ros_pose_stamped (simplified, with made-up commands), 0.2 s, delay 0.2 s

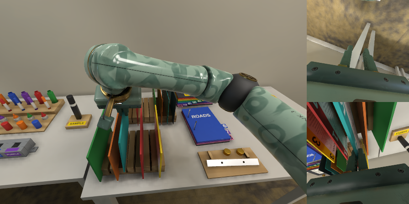R 507 6 1051, 42 -1 -91, 12 99 5, 5. L 294 149 662, 19 -22 -96, 8 97 -21, 28. Base. Head -12 37. Camera 171 -18 1338, 78 -17 -61, -21 -98 0
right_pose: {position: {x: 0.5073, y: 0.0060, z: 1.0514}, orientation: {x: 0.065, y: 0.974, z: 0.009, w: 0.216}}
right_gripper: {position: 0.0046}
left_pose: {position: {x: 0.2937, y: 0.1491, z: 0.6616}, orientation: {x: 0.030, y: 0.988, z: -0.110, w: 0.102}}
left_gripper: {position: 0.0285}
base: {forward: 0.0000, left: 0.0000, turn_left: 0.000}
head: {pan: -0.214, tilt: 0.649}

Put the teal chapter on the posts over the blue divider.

right_pose: {position: {x: 0.5193, y: -0.0415, z: 1.1307}, orientation: {x: 0.043, y: 0.966, z: 0.142, w: 0.214}}
right_gripper: {position: 0.0000}
left_pose: {position: {x: 0.2936, y: 0.1489, z: 0.6618}, orientation: {x: 0.030, y: 0.988, z: -0.109, w: 0.102}}
base: {forward: 0.0000, left: 0.0001, turn_left: 0.000}
